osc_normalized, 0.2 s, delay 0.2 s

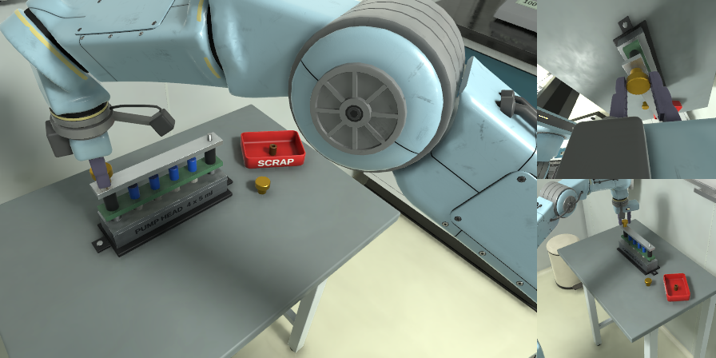R 711 239 151, 0 0 -100, 96 -27 0, 28. Camera 297 335 527, 50 -52 -69, -65 -75 8

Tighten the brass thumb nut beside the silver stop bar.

[0.030, 0.018, 0.000, -0.001, 0.003, -0.667, 0.48]
